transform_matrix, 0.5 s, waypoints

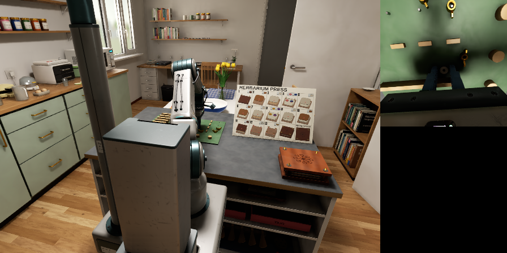R 686 103 20, 0 1 -100, -100 2 0, 25. Base. Camera -454 -163 560, 88 24 -42, 26 -96 -1
matrix: -0.018 -1.000 -0.002 0.686 -1.000 0.018 0.006 0.103 -0.006 0.002 -1.000 0.020; gripper: 0.025
base: 0.000 0.000 0.000

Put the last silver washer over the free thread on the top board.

matrix: -0.018 -1.000 -0.002 0.686 -1.000 0.018 0.006 0.102 -0.006 0.002 -1.000 0.020; gripper: 0.010
